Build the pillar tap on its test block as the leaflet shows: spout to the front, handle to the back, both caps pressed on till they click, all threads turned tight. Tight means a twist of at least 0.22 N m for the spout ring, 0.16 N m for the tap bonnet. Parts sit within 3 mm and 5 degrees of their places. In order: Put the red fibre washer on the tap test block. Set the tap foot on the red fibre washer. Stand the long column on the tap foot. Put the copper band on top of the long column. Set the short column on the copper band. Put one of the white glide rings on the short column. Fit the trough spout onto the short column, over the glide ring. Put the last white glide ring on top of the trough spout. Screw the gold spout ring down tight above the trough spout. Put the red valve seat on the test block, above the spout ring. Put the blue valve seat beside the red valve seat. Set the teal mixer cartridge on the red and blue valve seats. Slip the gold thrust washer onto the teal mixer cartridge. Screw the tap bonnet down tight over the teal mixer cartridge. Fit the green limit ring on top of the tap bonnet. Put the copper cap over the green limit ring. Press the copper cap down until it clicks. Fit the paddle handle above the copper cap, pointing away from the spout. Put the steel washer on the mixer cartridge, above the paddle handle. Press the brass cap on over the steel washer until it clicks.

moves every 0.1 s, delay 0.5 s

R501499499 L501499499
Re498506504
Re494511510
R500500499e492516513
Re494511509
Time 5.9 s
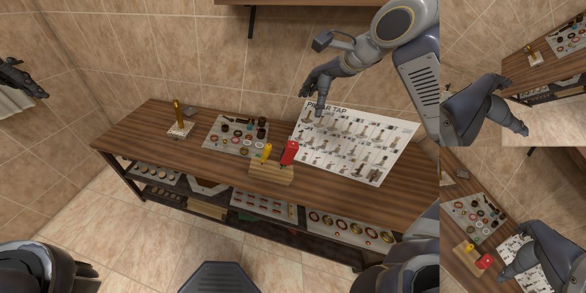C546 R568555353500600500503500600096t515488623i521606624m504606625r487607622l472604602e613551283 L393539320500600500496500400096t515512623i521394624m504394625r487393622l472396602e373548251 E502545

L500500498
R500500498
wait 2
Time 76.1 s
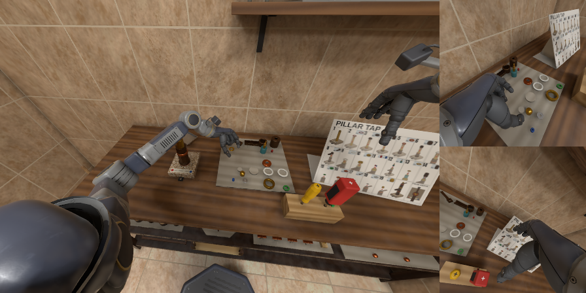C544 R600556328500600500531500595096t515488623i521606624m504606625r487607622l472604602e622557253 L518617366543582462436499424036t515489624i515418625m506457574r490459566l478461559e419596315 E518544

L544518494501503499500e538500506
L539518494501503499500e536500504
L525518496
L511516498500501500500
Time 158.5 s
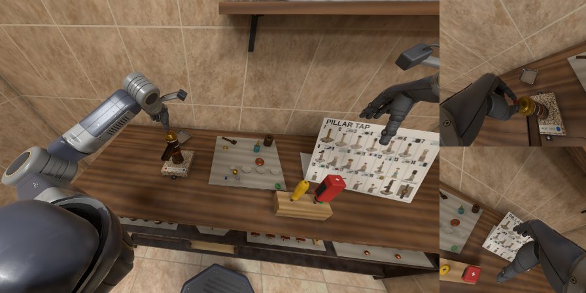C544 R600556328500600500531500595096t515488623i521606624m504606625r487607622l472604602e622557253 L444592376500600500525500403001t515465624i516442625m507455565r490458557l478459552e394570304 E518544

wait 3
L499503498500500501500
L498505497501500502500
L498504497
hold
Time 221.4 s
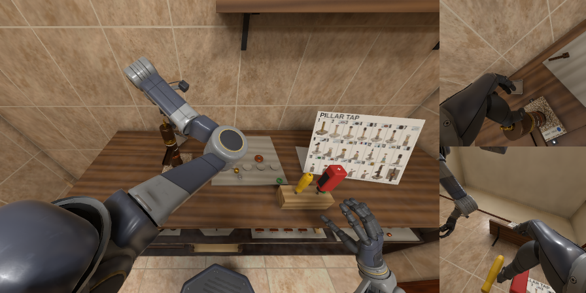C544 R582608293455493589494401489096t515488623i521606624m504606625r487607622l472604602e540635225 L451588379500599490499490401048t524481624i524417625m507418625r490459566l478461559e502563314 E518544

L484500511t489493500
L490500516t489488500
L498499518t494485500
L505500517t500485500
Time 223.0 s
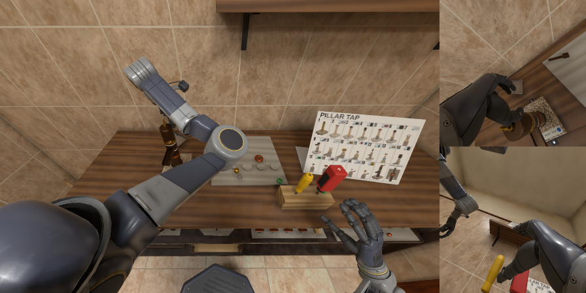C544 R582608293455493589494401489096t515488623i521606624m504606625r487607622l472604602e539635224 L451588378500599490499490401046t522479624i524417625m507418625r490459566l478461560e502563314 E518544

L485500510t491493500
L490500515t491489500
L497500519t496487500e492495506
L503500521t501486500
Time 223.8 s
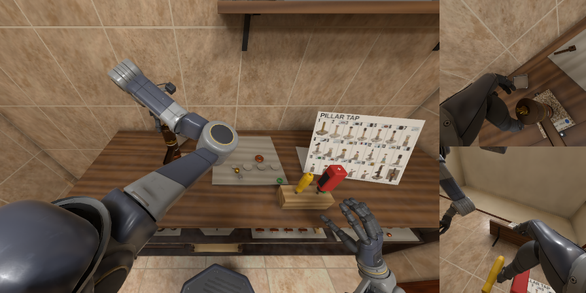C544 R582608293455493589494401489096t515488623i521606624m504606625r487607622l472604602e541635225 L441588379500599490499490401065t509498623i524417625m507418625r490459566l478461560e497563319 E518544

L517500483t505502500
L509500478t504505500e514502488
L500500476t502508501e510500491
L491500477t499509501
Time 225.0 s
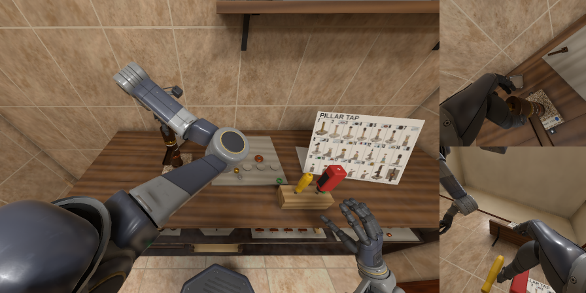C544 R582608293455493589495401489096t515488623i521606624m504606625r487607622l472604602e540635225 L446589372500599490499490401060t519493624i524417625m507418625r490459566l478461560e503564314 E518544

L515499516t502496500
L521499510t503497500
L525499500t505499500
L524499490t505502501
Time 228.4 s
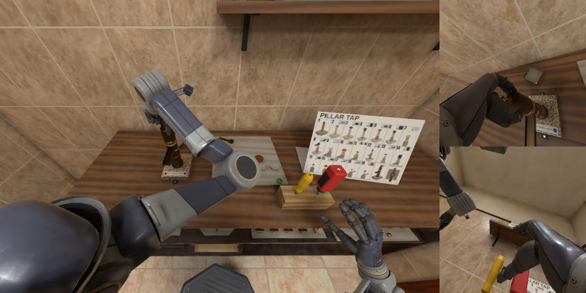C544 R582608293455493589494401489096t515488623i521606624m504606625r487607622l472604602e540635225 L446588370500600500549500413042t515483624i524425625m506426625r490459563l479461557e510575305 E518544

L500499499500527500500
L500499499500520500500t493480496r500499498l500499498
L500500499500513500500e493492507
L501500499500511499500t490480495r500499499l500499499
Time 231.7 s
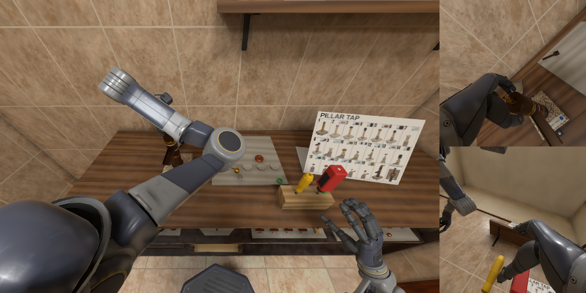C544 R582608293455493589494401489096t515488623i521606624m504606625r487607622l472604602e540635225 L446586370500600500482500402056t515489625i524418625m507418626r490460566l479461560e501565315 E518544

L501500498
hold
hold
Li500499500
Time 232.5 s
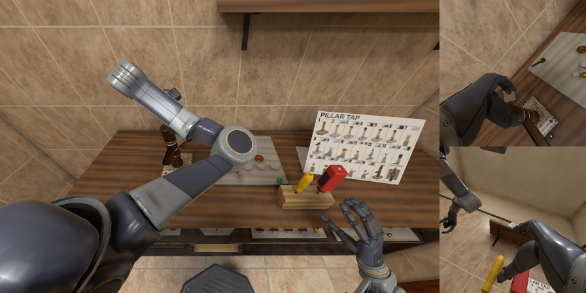C544 R582608293455493589494401489096t515488623i521606624m504606625r487607622l472604602e540635225 L457583367501600498471498404056t515489625i524418625m507418626r490460566l479461560e506560310 E518544

Li495490497m501515469
Lm501505484
Lm501502493
Lm500500495
Lm500499496
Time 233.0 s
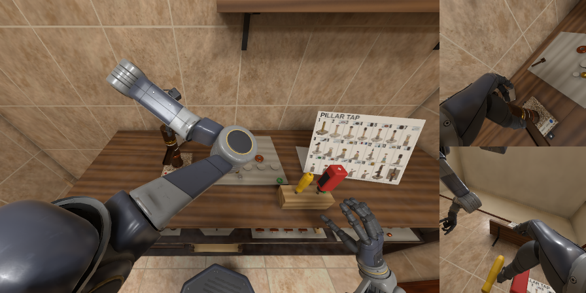C544 R582608293455493589494401489096t515488623i521606624m504606625r487607622l472604602e540635225 L457583367501600498471498404063t515503625i519401626m505448602r490460566l479461560e506560311 E518544

L503501499500501500500t500489501i500514502
L512506497499504499500t501484500i500519496m500500499
L523512495499507499500t500485497i500516494
L532516494499509499500t500488491i501513483
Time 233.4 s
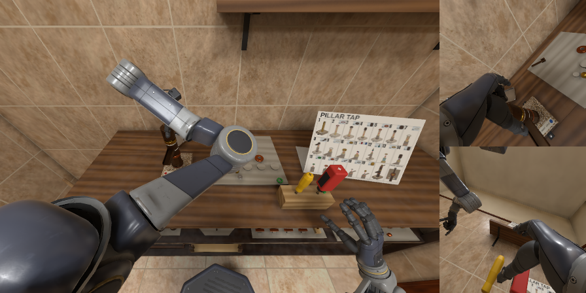C544 R582608293455493589494401489096t515488623i521606624m504606625r487607622l472604602e540635225 L457583367501600498471498404070t515512623i515395623m506457578r490460566l479461560e506560311 E518544

L536518493498510498500t501488484i501511487
L538519492498511498500t501490486i501510491e514508480
L538519492498511498500t501489491i501505498e515508478
L538519492499511498500t501491497i501505500e513509478
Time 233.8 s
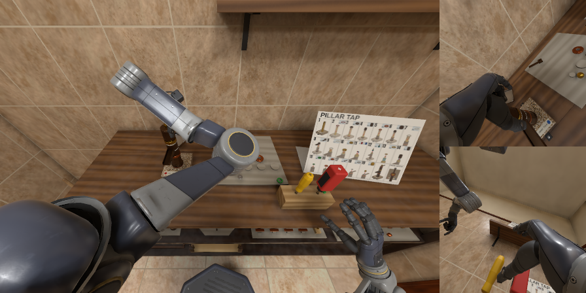C544 R582608293455493589494401489096t515488623i521606624m504606625r487607622l472604602e540635225 L461586367502600497467498406049t515499624i515412622m506456574r490460566l479461560e508561309 E518544

L537520492499511498500t500499500
L537519493498510498500t499503500i500501500
L538519493498510497500t500499500i500501500
L538519493498511497500e508507482
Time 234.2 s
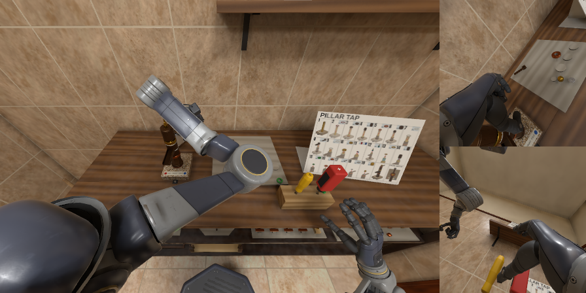C544 R582608293455493589494401489096t515488623i521606624m504606625r487607622l472604602e540635225 L477594364503600494452496412028t516484608i516426607m506456574r490460566l479461560e514567301 E518544

L537519492498511498500e507505483
L537519492499511498500t500498499i500503499e505506485
L537520493499511498500t500499500i499500500
L538519493498511498500i500499500
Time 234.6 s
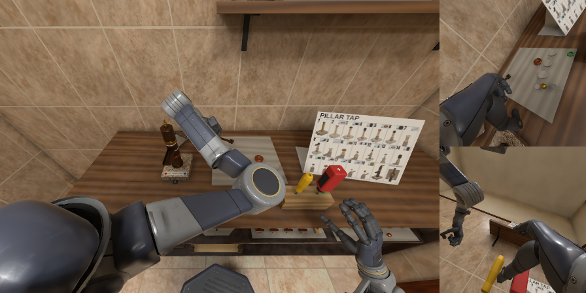C544 R582609293455493589494401489096t515488623i521606624m504606625r487607622l472604602e540635225 L492602361504600491440495420022t516480607i517429608m506456574r490460566l479461560e519571292 E518544

L538519493498510498500
L537519493499510498500e502505490
L537519492499511497500e501503494
L537519492498511497500e500505496
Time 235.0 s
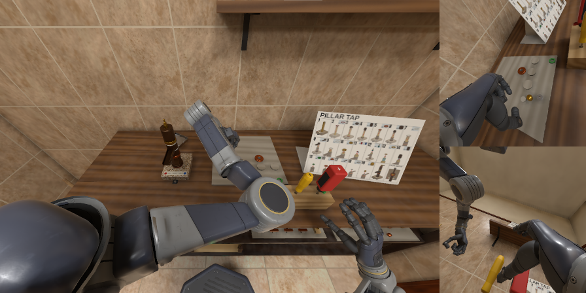C544 R582608293455493589494401489096t515488623i521606624m504606625r487607622l472604602e540635225 L512612357506599487426495433018t517477606i517431607m506456574r490460566l479461560e522574284 E518544

L537520493498511498500e499505499
L538519493499510498500
L537519493499510498500
L537519493499511498500
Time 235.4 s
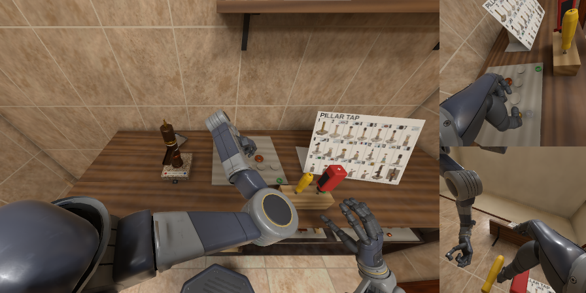C544 R582608293455493589494401489096t515488623i521606624m504606625r487607622l472604602e540635225 L529621354506598483416496446018t517476607i517430607m506456574r490460566l479461560e522577279 E518544

L537518493499511497500
L537519493498510497500e495501512
L534518494498509498500e494501515
L527513495499508498500e494501514
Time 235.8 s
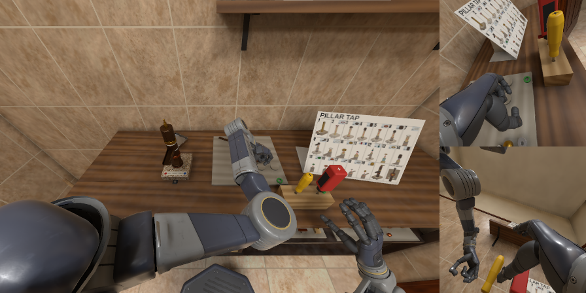C544 R582608293455493589494401489096t515488623i521606624m504606625r487607622l472604602e540635225 L546630351505598479408497461018t517476607i517430607m506456574r490460566l479461560e522580278 E518544

L518509496500505498500
L508503498
hold
hold
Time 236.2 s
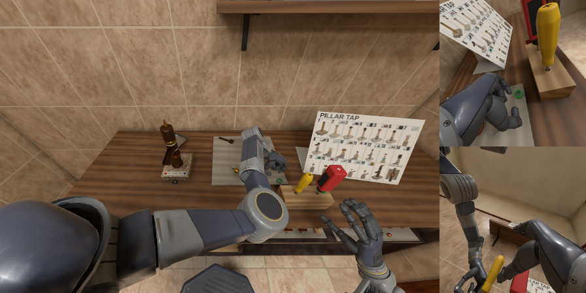C544 R582608293455493589495401489096t515488623i521606624m504606625r487607622l472604602e540635225 L563639347504597475403498477018t517476607i517430607m506456574r490460566l479461560e520582282 E518544

hold
hold
hold
L498499501
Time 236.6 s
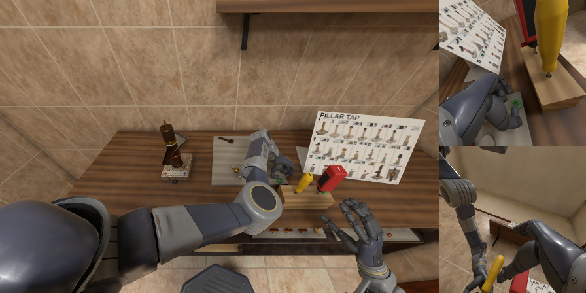C544 R582608293455493589494401489096t515488623i521606624m504606625r487607622l472604602e540635225 L570642346504597474401500483018t517476607i517430607m506456574r490460566l479461560e518582286 E518544

hold
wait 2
L499508499
L500517499
L499520499
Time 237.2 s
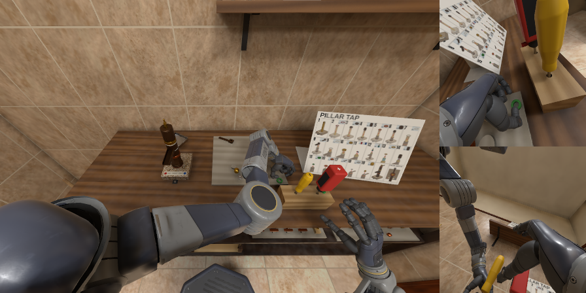C544 R582608293455493589495401489096t515488623i521606624m504606625r487607622l472604602e540635225 L570642347504597474401500483018t517476607i517430607m506456574r490460566l479461560e518582286 E518544

L498517499
L499509500
hold
hold
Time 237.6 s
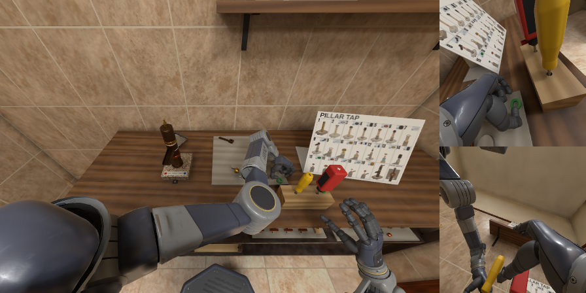C544 R582608293455493589494401489096t515488623i521606624m504606625r487607622l472604602e540635225 L570645346504597474401500483018t517476607i517430607m506456574r490460566l479461560e518583287 E518544

Lt500496500i500504500
Lt500495500i500505500
hold
Li501505500
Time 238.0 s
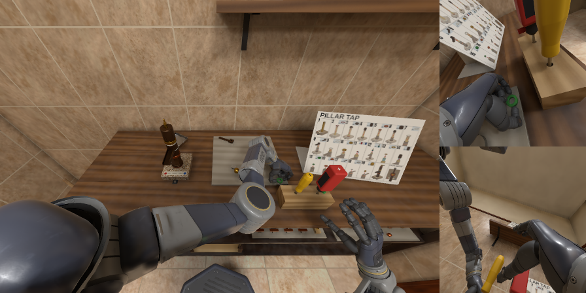C544 R582608293455493589494401489096t515488623i521606624m504606625r487607622l472604602e540635225 L570651346504597474401500483018t517476607i517430607m506456574r490460566l479461560e516586288 E518544

L499500499t500501499i500501499
Lt500499498i500503498m500500498r500500498l500500498
Lt500497498i500503498m500500497r500500497l501500497
L498500499t501496499i501504499m500500497
Li501504499m500500497r500500497l501499497
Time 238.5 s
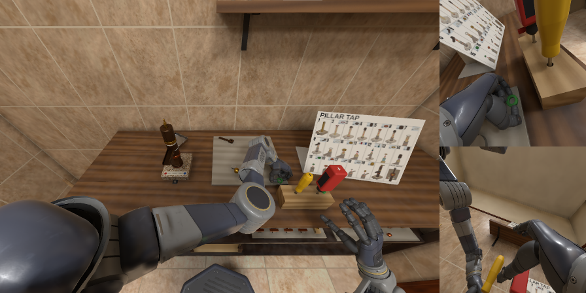C544 R582608293455493589494401489096t515488623i521606624m504606625r487607622l472604602e540635225 L570651346504597474401500483013t517473607i517433608m506456574r490460566l479461560e516586288 E518544

L499500499i501505499m500500497r500500497
Lt500496499m500500497l500500498
Lt500497499m500500497r500499497l500500498
hold
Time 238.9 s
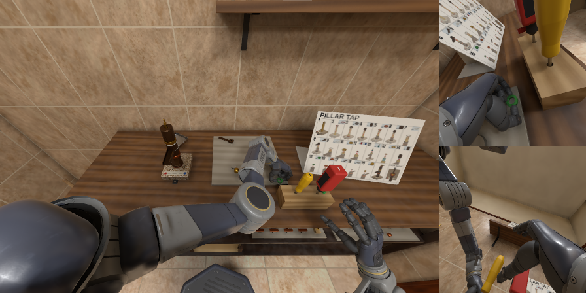C544 R582608293455493589495401489096t515488623i521606624m504606625r487607622l472604602e540635225 L570651346504597474401500483012t517473605i518435607m506456572r490460564l479461558e516586288 E518544

Lm500500497r500499497l500499498
hold
L499499499m500500497r500499498l500499498
L499499500e496508501
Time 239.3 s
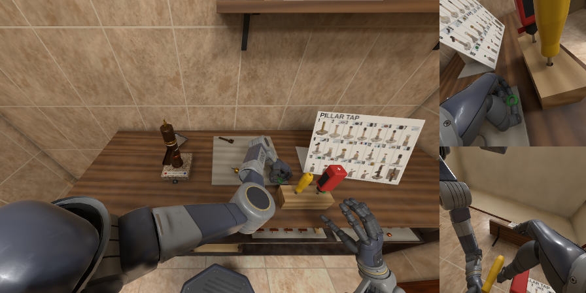C544 R582608293455493589494401489096t515488623i521606624m504606625r487607622l472604602e540635225 L570651346504597474401500483011t517472606i518435607m506456569r490460560l479460555e516586288 E518544

Le492516501
Lm500499499r500499499l500499499e490519502
Le490518502
Le489516503
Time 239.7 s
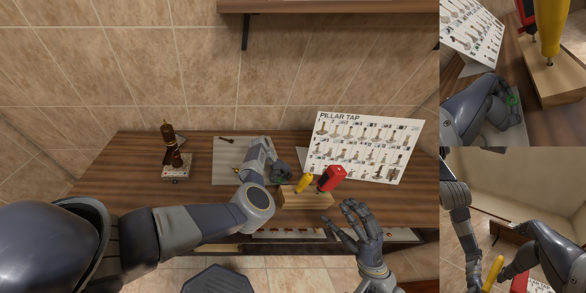C544 R582608293455493589494401489096t515488623i521606624m504606625r487607622l472604602e540635225 L570651346504597474401500483011t517472606i518435607m506456565r490459557l478460552e516586288 E518544

Le488516505
Le487515505
Le487514506
Le487512507
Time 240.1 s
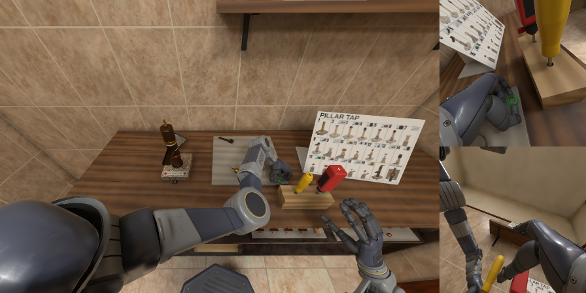C544 R582608293455493589494401489096t515488623i521606624m504606625r487607622l472604602e540635225 L570651347504597475401500483011t517472606i518435608m506456563r490458556l478459551e514592288 E518544

Le486511508
Le486510508
Le486509509
Le486508510
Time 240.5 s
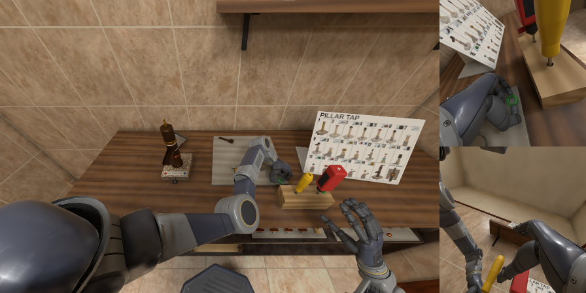C544 R582608293455493589495401489096t515488623i521606624m504606625r487607622l472604602e540635225 L570651346504597474401500483012t517472606i518435608m506455563r490457556l478458550e509599289 E518544

L499499499e486507510
Le486506511
Le486504511
Le486503512
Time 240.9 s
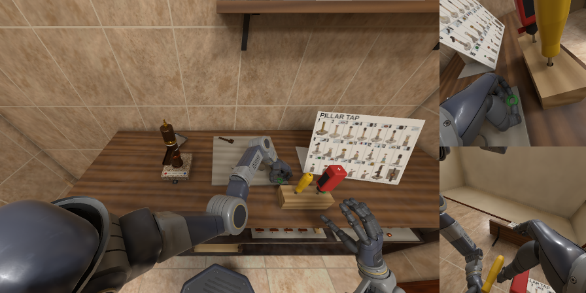C544 R582608293455493589495401489096t515488623i521606624m504606625r487607622l472604602e540635225 L570651347504597475401500483012t517472606i518435608m506455563r490457556l478458550e503604292 E518544

Le486502512
Le486500512
Le487499513
Le487498513
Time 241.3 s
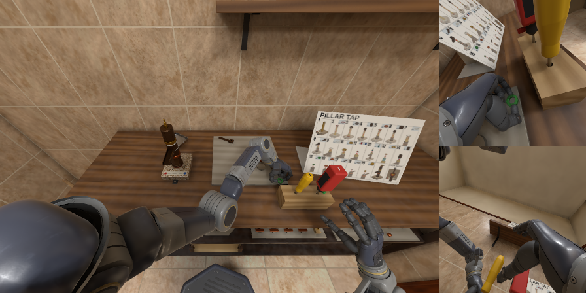C544 R582608293455493589494401489096t515488623i521606624m504606625r487607622l472604602e540635225 L570651346504597474401500483012t517472606i518435608m506455563r490457556l478458550e497608296 E518544

Le487497513
Le488496513
Le488495513
L499499499500501499500e489493513
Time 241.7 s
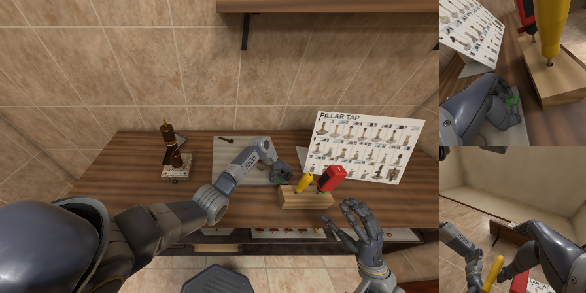C544 R582608293455493589494401489096t515488623i521606624m504606625r487607622l472604602e540635225 L570651346504597474401500483012t517472606i518435608m506455563r490457556l478458550e490609301 E518544

Le489492513
Le490491513
Le491490513
L498494500e492491511
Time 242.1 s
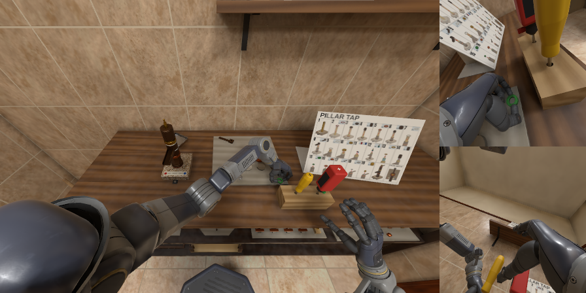C544 R582608293455493589494401489096t515488623i521606624m504606625r487607622l472604602e540635225 L570651346504597474401500483012t517472606i518435608m506455563r490457556l478458550e485608307 E518544

L496485499500499500500e493494508
L488476501500498500500
L473470504500497500500
L462468506500496500500
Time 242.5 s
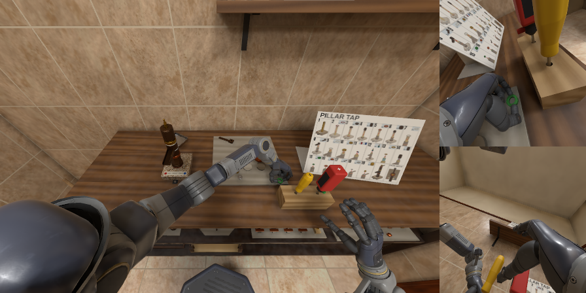C544 R582608293455493589494401489096t515488623i521606624m504606625r487607622l472604602e540635225 L570651346504597474401500484012t517472606i518435608m506455563r490457556l478458550e480605312 E518544

L457469507500495500500
L456470507499495500500
L456471507499495500500
L456471507499495501500
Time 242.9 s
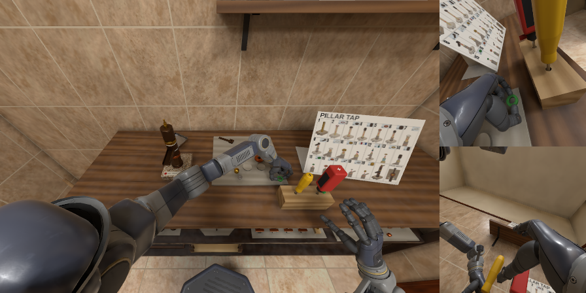C544 R582608293455493589495401489096t515488623i521606624m504606625r487607622l472604602e540635225 L568645347505597475402500482012t517472606i518435608m506455563r490457556l478458550e474603316 E518544

L456470507500495501500e473498503
L456470507500495500500e473496503
L456470507499495500500
L456470508499495500500
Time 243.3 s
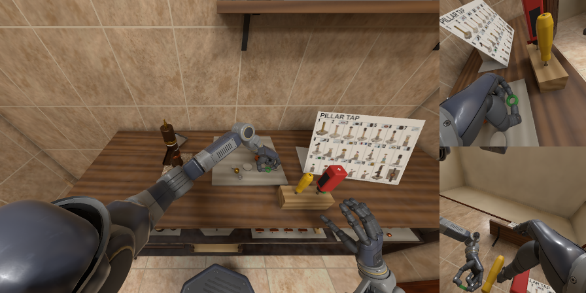C544 R582608293455493589494401489096t515488623i521606624m504606625r487607622l472604602e540635225 L551631350507597475403501475012t517472606i518435608m506455563r490457556l478458550e460606317 E518544

L456470507500495501500
L456470507500495501500
L457469507499495500500
L457470507499495500500
